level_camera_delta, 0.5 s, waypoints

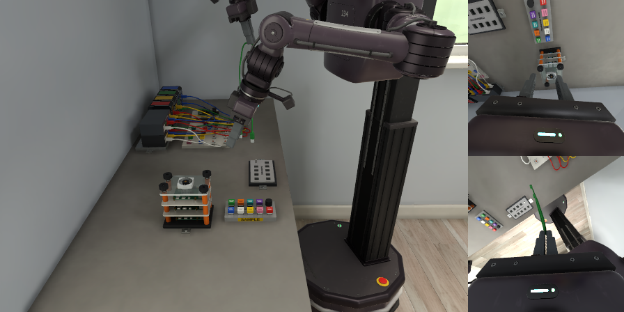R 47 218 1197, 27 96 6, 45 -18 88, 2. L -12 391 832, -37 93 9, -26 -1 -97, 40. Base. Camera 640, -1 47 88, 100 3 0

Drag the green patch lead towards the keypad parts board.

R505515500496492500498 L500500500 B500500500
